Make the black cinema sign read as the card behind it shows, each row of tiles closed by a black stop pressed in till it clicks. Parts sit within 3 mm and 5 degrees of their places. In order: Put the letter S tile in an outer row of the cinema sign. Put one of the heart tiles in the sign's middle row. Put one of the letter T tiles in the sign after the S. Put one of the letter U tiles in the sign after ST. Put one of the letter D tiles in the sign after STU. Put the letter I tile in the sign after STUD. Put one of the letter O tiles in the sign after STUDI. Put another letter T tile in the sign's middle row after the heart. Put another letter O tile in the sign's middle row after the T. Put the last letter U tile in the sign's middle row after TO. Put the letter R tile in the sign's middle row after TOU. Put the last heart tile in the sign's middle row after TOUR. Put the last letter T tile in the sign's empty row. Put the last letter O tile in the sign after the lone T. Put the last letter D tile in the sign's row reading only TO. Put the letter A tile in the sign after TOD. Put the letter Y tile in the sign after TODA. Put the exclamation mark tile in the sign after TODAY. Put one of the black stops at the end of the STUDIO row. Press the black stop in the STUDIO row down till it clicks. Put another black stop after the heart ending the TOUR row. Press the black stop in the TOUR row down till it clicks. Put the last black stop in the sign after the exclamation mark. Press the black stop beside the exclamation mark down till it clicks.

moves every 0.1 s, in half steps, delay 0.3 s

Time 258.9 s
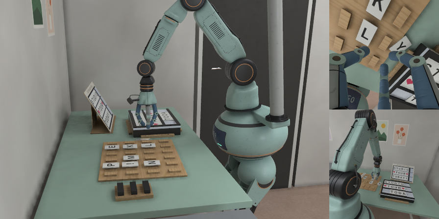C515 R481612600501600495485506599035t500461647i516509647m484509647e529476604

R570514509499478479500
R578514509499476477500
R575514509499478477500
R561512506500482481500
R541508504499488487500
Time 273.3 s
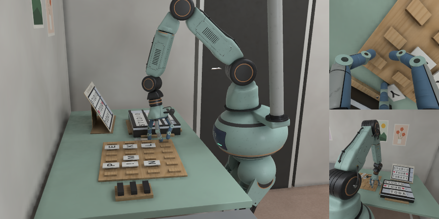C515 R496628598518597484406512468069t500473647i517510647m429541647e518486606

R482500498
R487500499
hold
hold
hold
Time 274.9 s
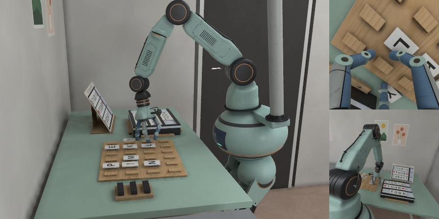C515 R482628596518597484406512468069t500473647i517510647m429541647e513491605

hold
R488500503
R477500505500498500500
R476502506
R474500507
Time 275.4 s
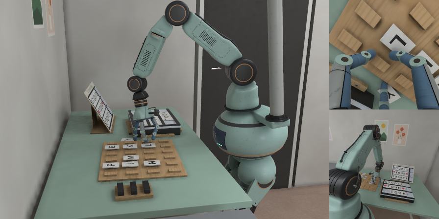C515 R481628595518597484406512468069t500473647i517510647m429541647e513491605

R474500507
R475500509
R475500509
R478498510
R489490505
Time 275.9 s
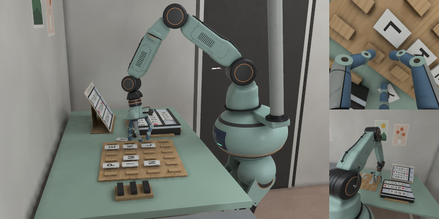C515 R473628597518597484406512467069t500473647i517510647m429541647e510494606

R500480500
R505470497
R507464496
R507466496
R506474498
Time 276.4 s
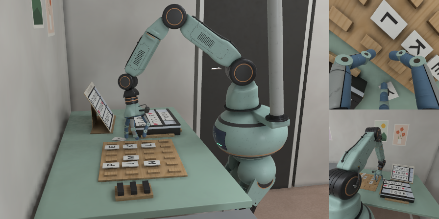C515 R471625598518597484406512467069t500473647i517510647m429541647e510494607

R504486500500500500500
hold
hold
R492500505503506501500t500491497i511506497m505497500
R482502512505514504500t500493491i513507488m511494500
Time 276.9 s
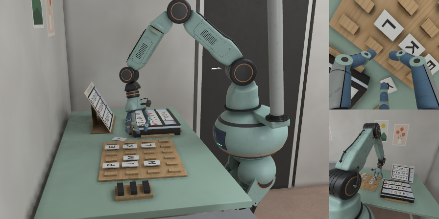C515 R472619598517597484406511467069t500473647i517510647m429541647e515488607

R470502520508522505500t500495489
R462502527510528505500t500497494i509505496m509495499
R459504529512532507500t500499497i503502498m510495500
R460506526512534507500t500499499i501501498m510494500
R463510524512532507500m511494500
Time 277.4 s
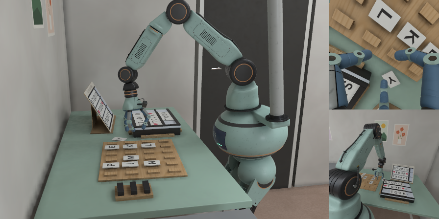C515 R466619602513598487402510483074t500466637i529516637m441534647e514490608

R464512526513532508500i500500499m510494500
R457520530512532507500m510494500
R452530533512530507500m510494497
R458532527509524506500t500496505m510494494
R473524517506516506500t500495505m510494490
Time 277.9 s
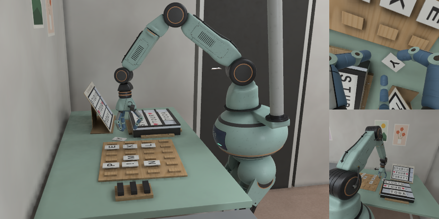C515 R456622608504600494401505511064t500465636i530517635m455526647e512492609

R487514509504510502500m505497494
R497504502m504498494
R500500500501500502500t500508496i493496497m507496499
Rt500504497i499500500m501499498
R502500499t500506496i497499499m503498499
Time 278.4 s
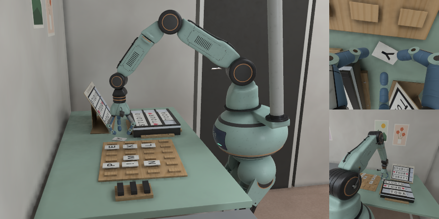C515 R448628614501600500404501528057t500461641i530517635m469518638e506499610

R502502499t500500498i503502502m498501499
R500514500t500500498i503501501
R500526500
R500532500t500500499
R500530500
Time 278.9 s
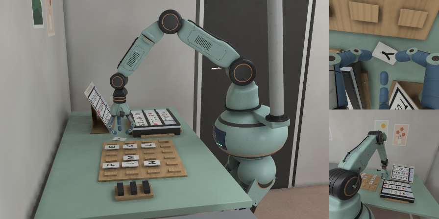C515 R448628614500600500404500528049t500467636i527516635m472516635e507499610

R500520500
hold
hold
hold
R500500500
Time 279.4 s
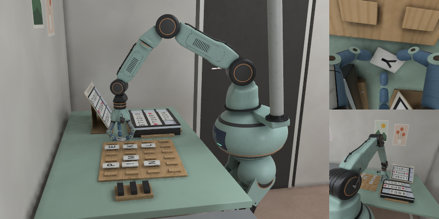C515 R448635614500600500404500528051t500466635i529517635m471517635e504504610

R500504500
R500506500
R500508500
R500510500
R500510500
R500508500
hold
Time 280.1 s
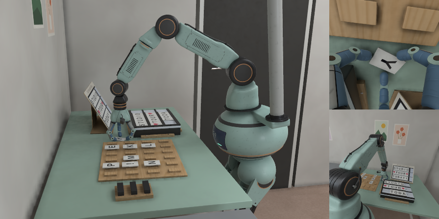C515 R448636614500600500404500528051t500466635i529517635m471517635e503505610

R500500500
Ri500501500
Rm500501500
hold
hold
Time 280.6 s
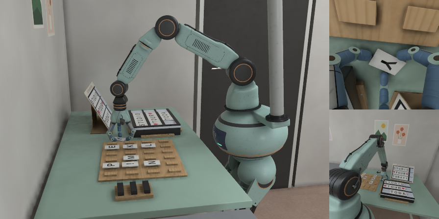C515 R448637614500600500404500528052t500466635i529517635m471517635e503505610

hold
Rt500511498i490494498m509494498
Rt500502499i497498499m503498499
Rt500502499i496497498m504497498
hold
Rt500503497i495498496m505498496
Rt500503498i495498497
hold
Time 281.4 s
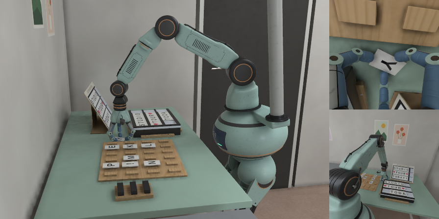C515 R448637614500600500404500528043t500470634i526515634m474514634e503505610

hold
R500492500
R500486500m505499498
R500482500
R500482500
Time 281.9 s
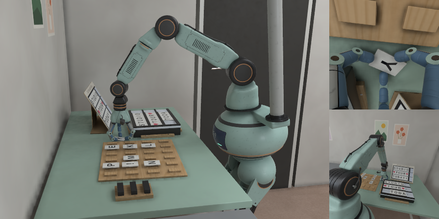C515 R448637614500600500404500528042t500472632i526514633m474514632e503505610

R500482500
R500484500
R500484500
R502484499
R500490500
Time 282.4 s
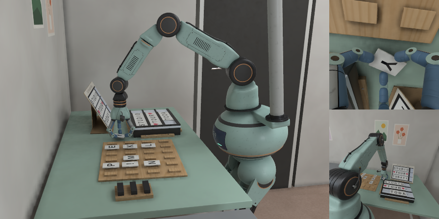C515 R448632614500600500404500528042t500472632i526514633m474514632e505501610

R500496500
hold
hold
R511500488500490500500i495499497
R525498472500478500500
R535494458500470500500
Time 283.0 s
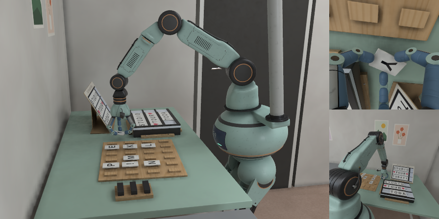C515 R448629614500600500404500528042t500472632i526514633m474514632e506500610

R541494452500466500500
R545494447499464498500
R541496450499466498500
R532506460499472498500
R521514474500482500500
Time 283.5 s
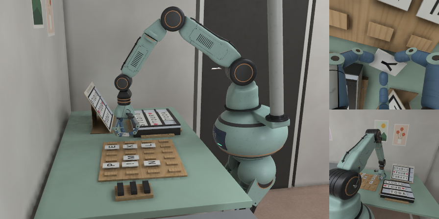C515 R455628606500600500400500507042t500472632i526514632m474514632e509496605

R511518488500492500500
R502518496
R500512500
Ri494499498
hold
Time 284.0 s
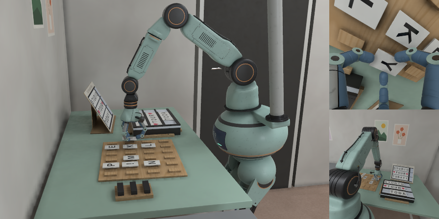C515 R463631597500600500401500486042t500472632i526514632m474514632e510495600

hold
R500502500
R500504500
R500506500
R500506500
R500506500
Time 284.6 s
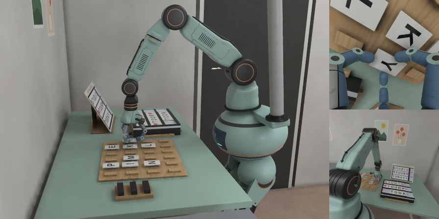C515 R463632597500600500401500486042t500472632i526514632m474514632e510495600

R500504500
hold
R500500500
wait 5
Rt500501500i497499499m503500499
Rt500501500i499500500m501500500
Rt500498500i502501501m498501500
Rt500495501i504502503m496502503
Rt500494503i505503505m495503504
Ri503502503
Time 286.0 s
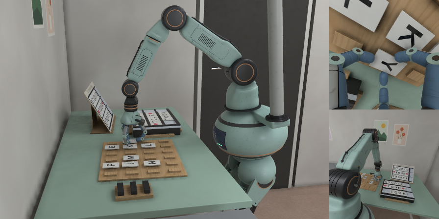C515 R463633597500600500401500486042t500472632i526514632m474514632e509496600

hold
Rt500499501m500501501
hold
hold
Rt500499501i500501500
hold
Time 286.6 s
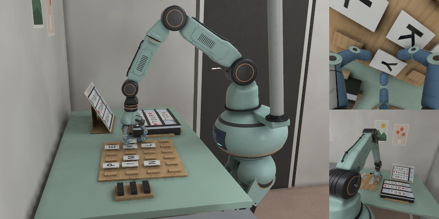C515 R463633597500600500401500486054t500466635i530517636m469518637e509496600

Rt500499501
R500492500
R500476500
R500464500
R500462500
R500472500
R500486500
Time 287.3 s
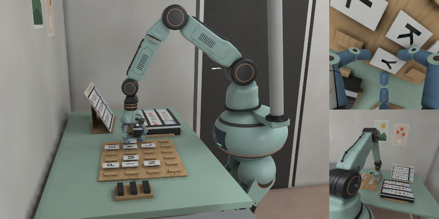C515 R463631597500600500401500486055t500465637i530518636m469518637e511494600

hold
hold
Rt500495506i492495504m508496504
hold
Ri492495503m508495503
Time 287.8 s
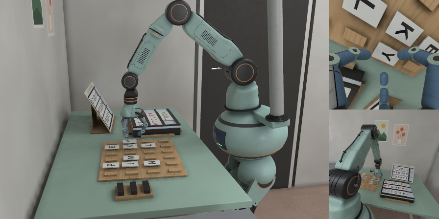C515 R463625597500600500401500486055t500465637i530518636m469518637e514490601

Rt500497503i492495503m508495503
Ri492495502m508495502
Rt500497502i492495502m508495502
Rt500495502i495497503m505497503
Rt500494502i499500503m501500503
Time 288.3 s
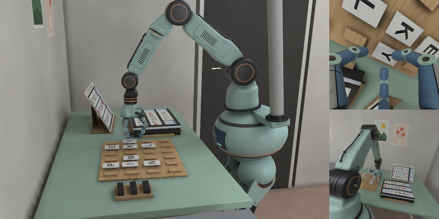C515 R463625597500600500401500486042t500458644i519511642m480511643e514490601

Ri501501503
hold
hold
R500500500500506500500
R501500502500512500500
R499500503500522500500
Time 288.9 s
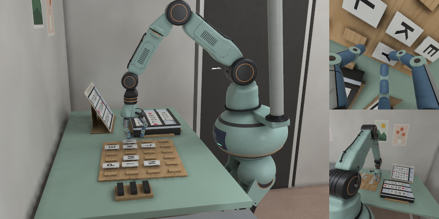C515 R463625597500600500401500486042t500452647i517510647m484510646e514490601

R498498504500530500500
R498498504500534500500
R498500504500536500500
R498500504500536500500
R498498504500536500500
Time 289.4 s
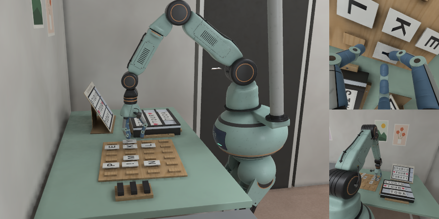C515 R463625597500600500400500504042t500452647i517510647m484510646e514490601

R497498502500536500500
R498500501500536500500
R499500503500536500500
R498498504500536500500
R498498504500536500500
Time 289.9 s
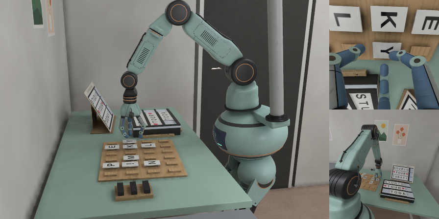C515 R462624598500600500409500541042t500452647i517510647m484510646e513491602

R498500504500536500500
R498500504498536501500
R499500503498538501500
R499500503500538500500
R499500503500536500500
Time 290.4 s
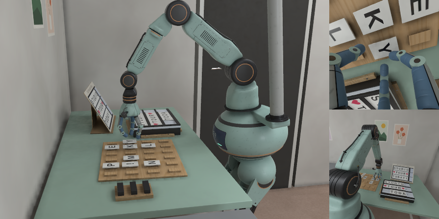C515 R461624599500600500425500567042t500452647i517510647m484510646e513491602

R498500504499536498500
R498500504499536498500
R498500501500536500500
R498500501500536500500
R498500501500534500500
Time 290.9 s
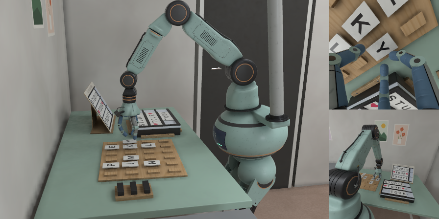C515 R461624600500600499456501590042t500452647i517510647m484510646e513491603

R499500503500530500500
R498506504500522500500
R497510507500514500500
R498508504
hold
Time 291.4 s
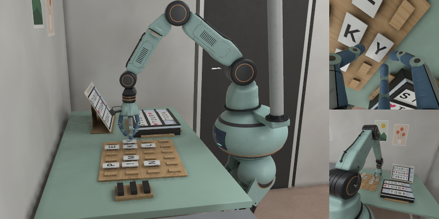C515 R461624601500600499482501598042t500452647i517510647m484510646e513491603

hold
R500512500503500501500
R500524500
R500526500
R498522501
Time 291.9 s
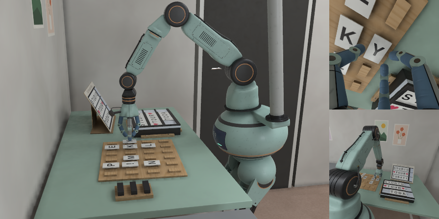C515 R460626601500600500486500599042t500452647i517510647m484510646e512492603

hold
R501504502
hold
hold
Rt500506500
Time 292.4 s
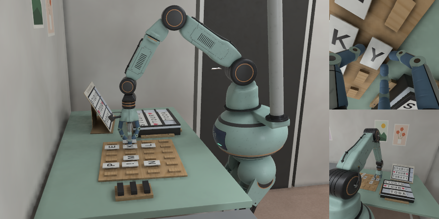C515 R460631601500600501486499599042t500452647i517510647m484510646e510495603

hold
Rt500506500
Rt500506500
Rt500507500i500499500m499499501
Rt500508499i500498500m500497501
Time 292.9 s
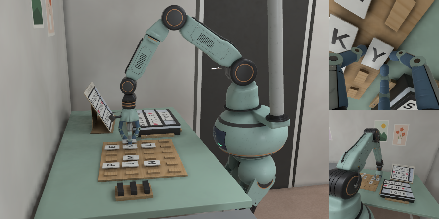C515 R460631602500600501486499599039t500457647i516510647m484510646e510495603

Rt500508498i500496499m500496500
hold
Rt500508499m501495499
Rt500508499
hold
hold
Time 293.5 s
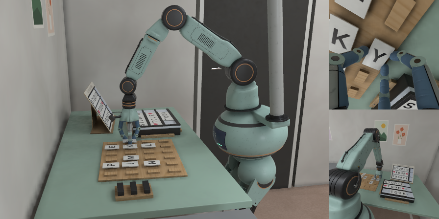C515 R460631602500600501486499599038t500459647i516511647m484511647e510495603

R500484500
R500464500
R503438508
R508422519
R516430547
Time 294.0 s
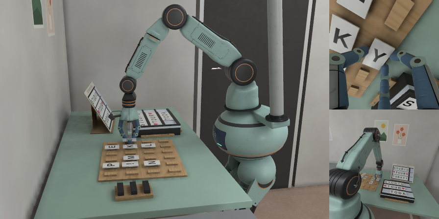C515 R460629601500600501486499599038t500459647i517511647m484511647e510494603

R524448575499500498500
R528472591496498498500
R531490599494498499500
R531500599496498498500
R532502598496498498500
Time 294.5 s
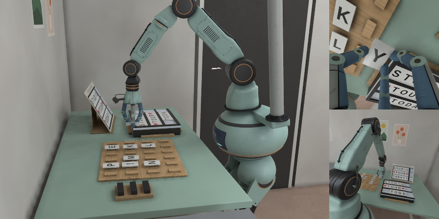C515 R465612616500600499486501599038t500459647i517511647m484511647e522482611

R532502598
R532500601499500498500
R531500599497500499500
R530500597497498499500
R532500601499498498500
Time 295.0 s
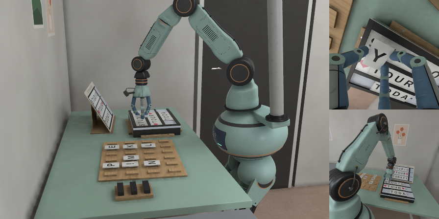C515 R474612643501600495485505599038t500459647i517511647m484511647e524481624

R531500599499500498500
R531502599496500498500
R532502601
R532500601499498498500
R534500600497498499500
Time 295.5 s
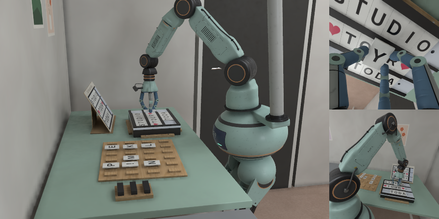C515 R482612670502600491484509598038t500459647i517511647m484511647e527484639

R532502598496498498500
R530504597496498498500
R528516591
R524528577
R514536548
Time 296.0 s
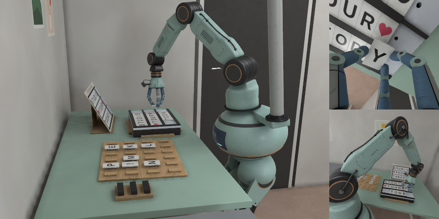C515 R491612697503599487482513598038t500459647i517511647m484511647e530491655

R506536517
R501522502
R499508498
hold
hold
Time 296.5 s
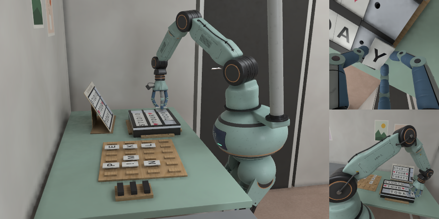C515 R495620708503599487482514597038t500459647i517511647m484511647e530498663

R502504499
R502508499
R502510499
R500510500
hold
hold
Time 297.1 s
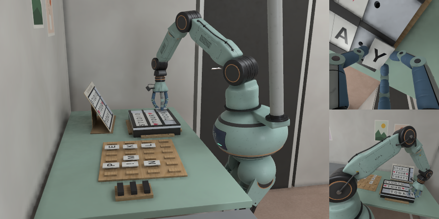C515 R495621708503599487482513598038t500459647i517511647m484511647e530499664

hold
Rt500493500i500497499m500499499
Ri500496499
Rt500492500i500496499
Rt500493500i499498500
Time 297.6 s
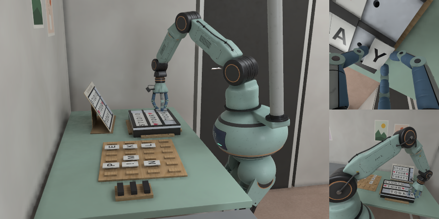C515 R495623708503599487482513598038t500458647i517510647m484511647e529500664

Rt500497500i499501501
Rt500500499i500502501
Rt500502499
Rt500502500i500501500
hold
hold
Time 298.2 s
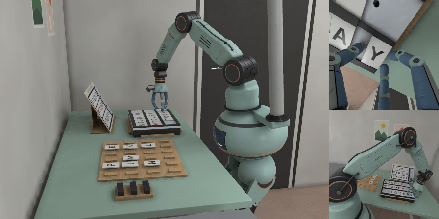C515 R495623708503599487482513598042t500451647i516509647m484510646e529500664

R500492500
R502484499
R502488489
R505496475
R507500460
R508500447
R511500443
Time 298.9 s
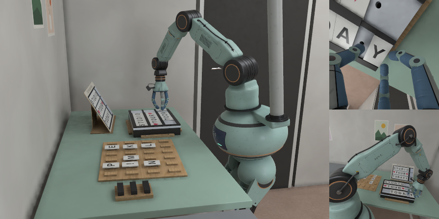C515 R495620707503599487482513598042t500451647i516509647m484510646e530498663

R510500449
R507500460
R506500472
R503500486
R501500494
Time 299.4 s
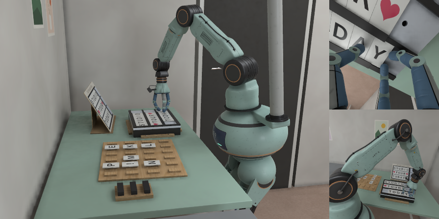C515 R497620694503599488482513598042t500451647i516509647m484510646e530492656

hold
hold
R499484498
R497466492
R493460464
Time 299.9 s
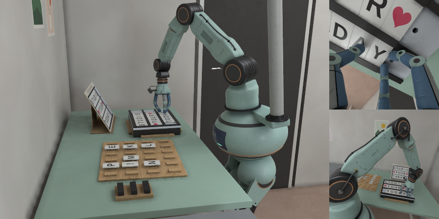C515 R498620690503599487482513598042t500451647i516509647m484510646e530490654

R486464430
R482478409501502502500
R480492399503502501500
R479498394503502501500
R479500397
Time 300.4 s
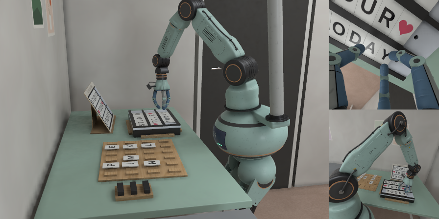C515 R496613683503599488482513598042t500451647i516509647m484510646e532484647

R479500397501500502500
R479500397
R480500396501500502500
R480500396503502501500
R479500397
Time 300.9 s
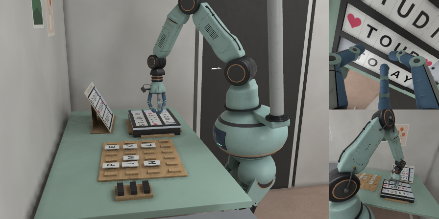C515 R490612652502600491483509598042t500451647i516509647m484510646e531477628

R478500395
R479500394500500500500
R480498396
R479498397501502502500
R479500397
